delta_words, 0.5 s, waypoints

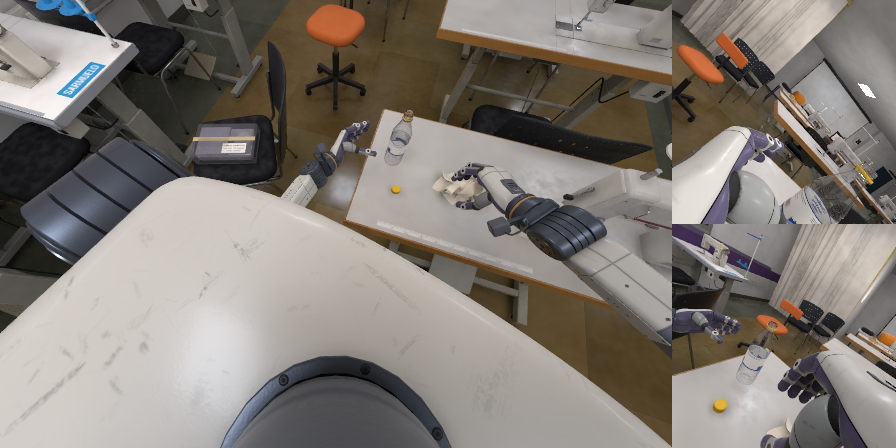R 308 490 279, -23 92 33, -9 -35 93, 50, tips 15 14 124, 21 79 126, 4 79 125, -12 80 122, -27 82 109. L 110 580 524, 99 1 13, 13 4 -99, 96, tips 15 12 123, 21 -106 124, 4 -106 125, -13 -107 122, -28 -104 102. Base. Head 33 69. Camera 703, 0 93 36, 100 0 0

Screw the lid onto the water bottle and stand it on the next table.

R left 2 down 1 near 1 tipaway 6 ccw 7 tipright 9 open 1t500499500i500500500m500501500r500499500l500500500 L right 6 down 13 near 1 cw 1 tipright 1
